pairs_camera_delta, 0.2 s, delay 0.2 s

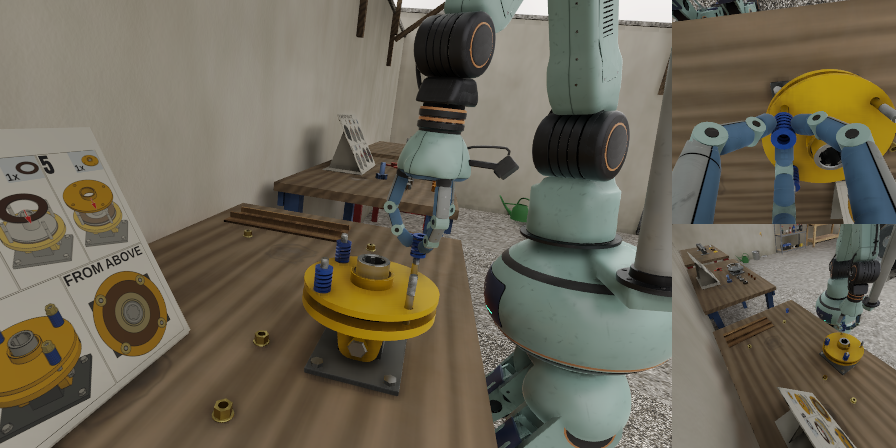R 119 22 562, -10 95 29, -76 11 -64, 17, tips 0 -17 146, 14 8 146, -14 8 145. Base. Camera 1145, 11 -95 -28

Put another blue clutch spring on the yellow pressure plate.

position x=-4 y=+27 z=+8 rotation rx=+0.0 ry=-0.1 rz=+0.1 grip=-15 thumb thumb_x=+0 thumb_y=+7 thumb_z=-3 index index_x=-10 index_y=-5 index_z=-5 middle middle_x=+8 middle_y=-5 middle_z=-5 | base forward=+0 left=+0 turn_left=+0.0
